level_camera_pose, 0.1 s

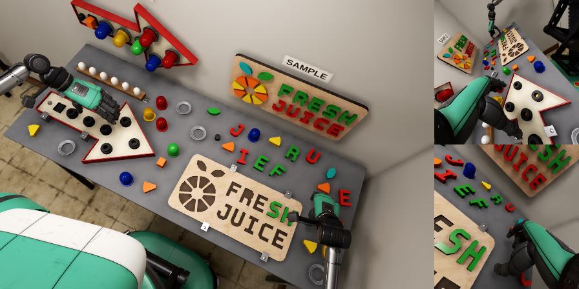R 362 904 180, 3 100 0, 35 -1 94, 45, tips 15 5 124, 15 88 125, 6 43 74, -10 41 65, -22 40 58. L -332 813 454, 1 100 1, -96 1 27, 96, tips 15 12 123, 21 -106 124, 4 -106 125, -13 -107 122, -28 -104 102. Base. Camera 960, 6 91 41, 100 -7 0
R591726295503600500535499594045t500500500i500500500m500500500r500500500l500500500 L417703364501600501404501527096t500500500i500500500m500500500r500500500l500500500 B500500500

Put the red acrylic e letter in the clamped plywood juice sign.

R604726300508600499527499596045t500501500r500499501l501500501
